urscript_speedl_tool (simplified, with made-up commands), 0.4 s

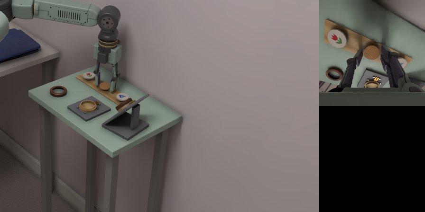R -92 975 1615, 0 100 0, 94 0 -34, 49. Camera 1008, 6 55 84, 99 -10 0

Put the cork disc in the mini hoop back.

speedl(in_tool([-0.002, -0.001, -0.009, 0.00, 0.00, -0.01]), a=5)
rq_move(172)
